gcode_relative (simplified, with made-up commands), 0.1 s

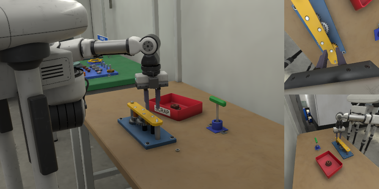R 612 70 940, 0 0 -100, 89 -46 0, 27. Base. Camera -105 -815 1340, 58 76 -30, 79 -62 -5

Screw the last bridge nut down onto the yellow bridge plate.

G91 G1 X-3.6 Y-21.9 Z-0.9 A-0.2 B-0.1 C3.2 S27.0
